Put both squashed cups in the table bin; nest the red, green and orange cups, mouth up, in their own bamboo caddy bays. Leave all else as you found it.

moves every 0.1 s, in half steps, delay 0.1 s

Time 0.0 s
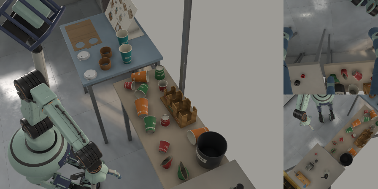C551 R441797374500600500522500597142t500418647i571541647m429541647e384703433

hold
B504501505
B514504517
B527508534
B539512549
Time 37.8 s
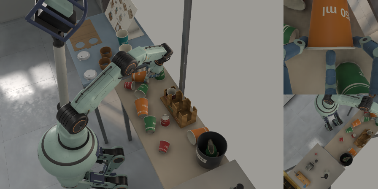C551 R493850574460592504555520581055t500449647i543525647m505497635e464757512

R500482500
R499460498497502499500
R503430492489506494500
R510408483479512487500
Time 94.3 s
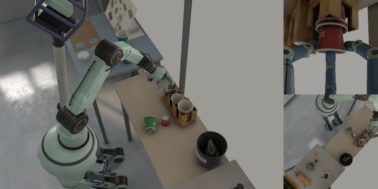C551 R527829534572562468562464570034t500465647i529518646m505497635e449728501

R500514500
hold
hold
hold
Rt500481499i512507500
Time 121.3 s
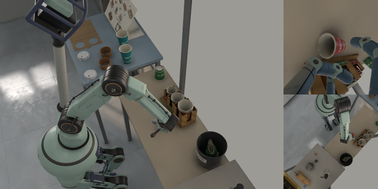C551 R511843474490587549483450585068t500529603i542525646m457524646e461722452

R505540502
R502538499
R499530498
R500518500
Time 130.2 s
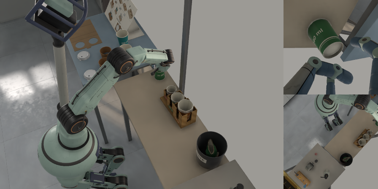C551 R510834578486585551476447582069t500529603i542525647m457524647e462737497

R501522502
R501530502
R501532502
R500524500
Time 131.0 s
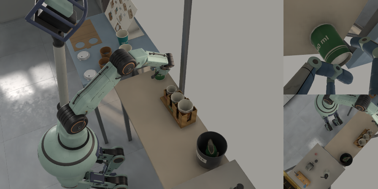C551 R510842579486585551476447581069t500529603i542525647m457524647e465741498

hold
Ri492495500m509495500
Ri489493500m512494500
hold
hold
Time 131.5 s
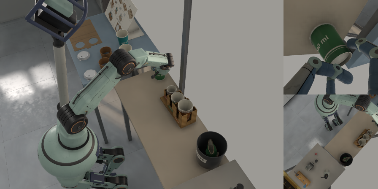C551 R510841579486585551476447582057t500529603i535520647m465520647e465741498

Ri497498500m503498500
Ri495498499m505497500
Ri493498499m506496500
Ri492498498m508496499
Ri491498498m509497498
Ri490498497m509498497
Rm509499497
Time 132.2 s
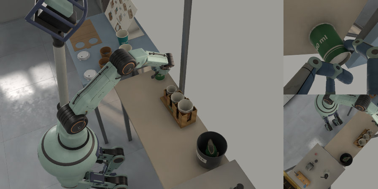C551 R510841579486585551476447581051t500529603i532517647m469517647e464741498

hold
hold
hold
R497494499496496495500
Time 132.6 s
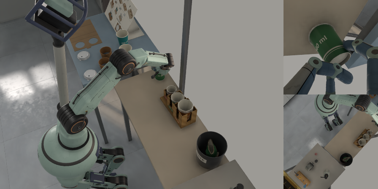C551 R510841579486585551476447581050t500529603i531517646m469517646e464741498

R497486497489492490500
R492478491480488480500
R486476482472482471500
R482478479468480466500
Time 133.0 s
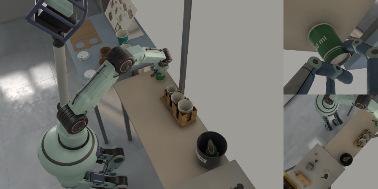C551 R509839577492591541465459584050t500529603i530517646m470517646e462738499

R481482478465480465500
R481486478465480465500
R481488478465478465500
R480492478465478465500
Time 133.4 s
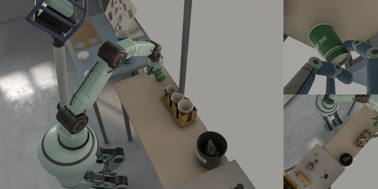C551 R506835571513598518445492583049t500529603i530517646m470517646e453730500

R479496476465480465500
R479500476465480465500
R479502476465480465500
R479506476465480465500
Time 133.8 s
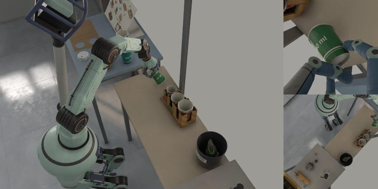C551 R502834565537593498436527571049t500529603i530517646m470517646e446726503

R479508476465480465500
R480512474465478465500
R480518474465478465500
R481526476465480465500
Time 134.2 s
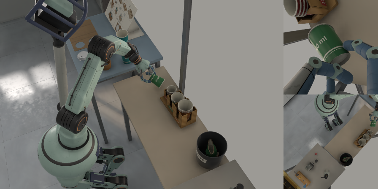C551 R499836559561578484437560550049t500529603i530517646m470517646e440727508

R482532479465480465500
R486540482468480466500
R487544486469480468500
R490540491473484473500
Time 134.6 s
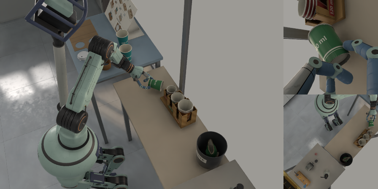C551 R496843555581554478450583524049t500529603i530517646m470517646e438735518

R492532497480488480500
R497522497488492488500
R499512498
hold
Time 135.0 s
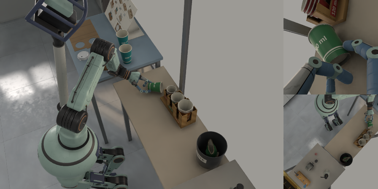C551 R495848554589541479461591509049t500529603i530517646m470517646e437745526

R500502500
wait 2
Ri509506500m491506500
Ri517510502m483510502
hold
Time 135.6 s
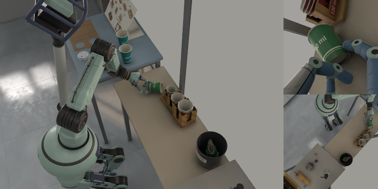C551 R495849554589541479461591509050t500529603i531517646m469517646e437746527

Ri517510500m483509500
Ri510506499m491505499
Ri505503499m496503499
Ri500500499
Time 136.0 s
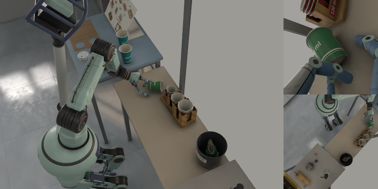C551 R495849554589541479460591509080t500529603i550529647m450529647e437746527

Rm501500500
Ri499500500
hold
Rt500499499
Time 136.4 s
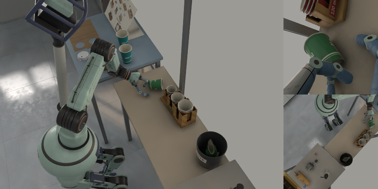C551 R495849554589541479460591509081t500529603i550529646m449529647e437746527

Rt500499498
R502498499
R502494499508504503500
R501488502518508507500
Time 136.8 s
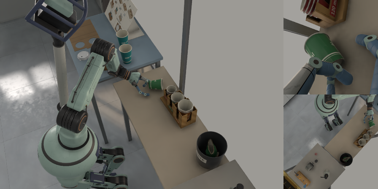C551 R495849554589541479460591510081t500528601i550529646m449529647e437746527

R503478503529514511500t500500501
R508470503538520516500t500501502
R512468503543524518500
R515468504543526518500
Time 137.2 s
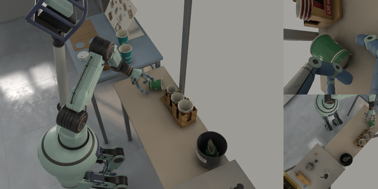C551 R496844554582554480455582536081t500528602i550529646m449529647e438738521

R518470505541528519500
R519472505540530522500
R519474505537530521500
R521476504536532522500
